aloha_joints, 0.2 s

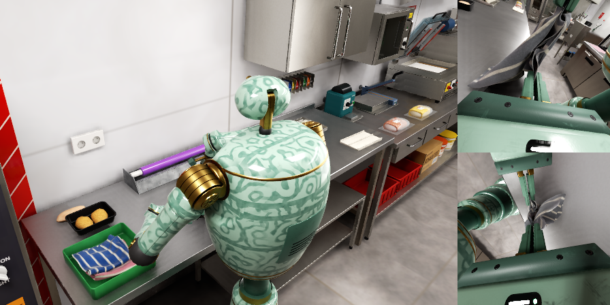R joints 66 23 -79 119 112 -126 -127, 326 -50 237, 5 1 -100, 99 -13 5, 4. L joints 24 27 -53 83 -87 68 76, 334 -10 123, -20 -94 -29, -98 17 11, 4. Torso joints 584. Base. Camera -670 773 1105, 65 -59 -48, -66 -75 3
[0.427, 0.464, -0.932, 1.457, -1.515, 1.188, 1.329, 0.04, 1.149, 0.398, -1.376, 2.077, 1.958, -2.207, -2.211, 0.03, 0.584, 0.000, 0.000, 0.000]

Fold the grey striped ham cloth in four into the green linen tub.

[0.431, 0.465, -0.935, 1.456, -1.520, 1.188, 1.332, 0.05, 1.161, 0.398, -1.380, 2.078, 1.972, -2.211, -2.200, 0.04, 0.584, 0.000, 0.000, 0.000]
